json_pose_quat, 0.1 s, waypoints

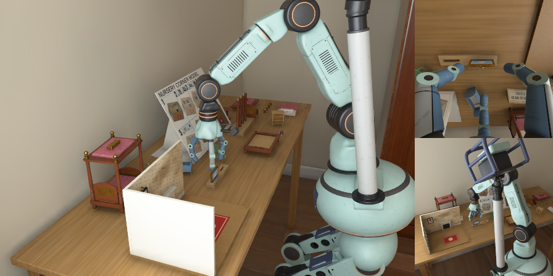R 381 195 83, -1 1 -100, 50 87 0, 81, tips 0 -49 147, 42 24 147, -42 24 147. Base. Camera -43 1257 666, 34 -85 -40, -93 -37 -2
{"arm": {"position": [0.381, 0.195, 0.083], "rotation": [0.007, -0.259, -0.966, -0.003], "gripper": 0.081, "thumb": [0.000, -0.049, 0.147], "index": [0.042, 0.024, 0.147], "middle": [-0.042, 0.024, 0.147]}, "base": [0.000, 0.000, 0.000]}

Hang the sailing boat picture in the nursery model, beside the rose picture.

{"arm": {"position": [0.380, 0.193, 0.081], "rotation": [0.007, -0.260, -0.966, -0.002], "gripper": 0.082, "index": [0.043, 0.025, 0.147], "middle": [-0.042, 0.025, 0.147]}}
